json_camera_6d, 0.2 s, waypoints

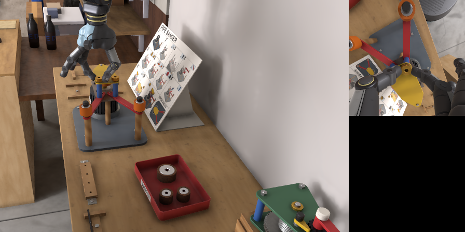R -249 -135 1235, -7 86 51, -98 -16 13, 19, tips 0 -24 175, 30 109 168, 0 19 177, -30 109 169. Camera 1572, 7 -86 -51
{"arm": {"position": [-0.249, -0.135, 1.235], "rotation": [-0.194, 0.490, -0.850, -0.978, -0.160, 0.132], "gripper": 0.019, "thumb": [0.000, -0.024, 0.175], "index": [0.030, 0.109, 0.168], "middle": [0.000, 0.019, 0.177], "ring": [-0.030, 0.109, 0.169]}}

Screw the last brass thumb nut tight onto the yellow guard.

{"arm": {"position": [-0.250, -0.135, 1.233], "rotation": [-0.572, 0.379, -0.727, -0.817, -0.343, 0.464], "gripper": 0.004, "thumb": [0.000, -0.004, 0.167], "index": [0.030, 0.101, 0.173], "middle": [0.000, -0.008, 0.164], "ring": [-0.030, 0.101, 0.173]}}
